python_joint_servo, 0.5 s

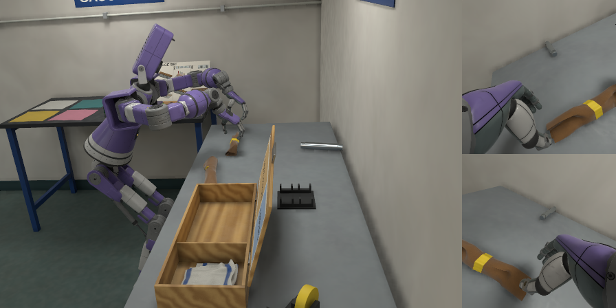R joints 128 52 -90 109 -104 69 -117, 549 -136 974, -14 20 -97, 99 3 -13, 53, tips 32 21 125, 21 91 125, 4 87 127, -13 83 122. L joints 122 53 -82 109 74 -73 61, 547 145 973, -14 -21 -97, -99 3 13, 52, tips 15 -13 124, 21 -80 126, 4 -81 126, -12 -81 122. Torso joints 363. Base. Camera 795 -2041 1628, -12 92 -37, 99 11 -6
right.servo_j([2.233, 0.903, -1.565, 1.900, -1.810, 1.207, -2.036])
right.gripper.move(0.053)
right.move_thumb(0.032, 0.021, 0.125)
right.move_index(0.021, 0.091, 0.125)
right.move_middle(0.004, 0.087, 0.127)
right.move_ring(-0.013, 0.083, 0.122)
left.servo_j([2.121, 0.926, -1.425, 1.907, 1.298, -1.269, 1.067])
left.gripper.move(0.052)
left.move_thumb(0.015, -0.013, 0.124)
left.move_index(0.021, -0.080, 0.126)
left.move_middle(0.004, -0.081, 0.126)
left.move_ring(-0.012, -0.081, 0.122)
torso.move(0.363)
base.move(0.000, 0.000, 0.000)

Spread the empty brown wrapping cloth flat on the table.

right.gripper.move(0.029)
right.move_thumb(0.060, 0.101, 0.075)
right.move_index(0.026, 0.141, 0.099)
right.move_middle(0.004, 0.150, 0.105)
right.move_ring(-0.018, 0.143, 0.099)
left.move_index(0.021, -0.081, 0.126)
left.move_middle(0.004, -0.081, 0.125)
